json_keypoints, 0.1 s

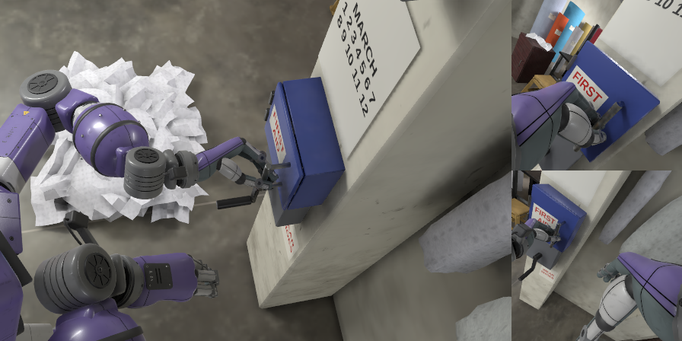R 353 41 1331, 0 0 -100, 100 0 0, 96, tips 15 -12 123, 21 106 124, 4 106 125, -13 107 122. L 555 217 1214, 76 -56 -33, -59 -81 0, 2, tips 15 -38 125, 21 -55 126, 4 -55 126, -13 -58 122. Camera 347 -133 2240, 17 33 -93, 97 -20 11
{"right": {"points": [353.0, 41.2, 1450.9, 295.0, 41.2, 1330.9, 411.0, 41.2, 1330.9], "thumb": [14.9, -12.0, 123.1], "index": [21.1, 105.6, 124.2], "middle": [3.9, 106.3, 125.3], "ring": [-12.6, 106.7, 121.6]}, "left": {"points": [463.6, 283.8, 1253.2, 548.8, 208.1, 1214.1, 561.8, 225.9, 1214.1], "thumb": [15.0, -37.6, 125.1], "index": [21.0, -54.8, 126.1], "middle": [4.1, -54.6, 126.1], "ring": [-12.5, -58.0, 122.2]}}

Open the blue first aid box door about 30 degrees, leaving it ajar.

{"right": {"points": [353.0, 41.1, 1450.9, 295.0, 41.1, 1330.9, 411.0, 41.1, 1330.8]}, "left": {"points": [463.2, 283.6, 1253.3, 548.9, 208.6, 1214.2, 560.7, 224.8, 1214.1], "thumb": [16.0, -47.6, 121.1], "index": [21.0, -48.8, 123.1], "middle": [4.2, -50.8, 124.8], "ring": [-12.5, -55.0, 121.2]}}
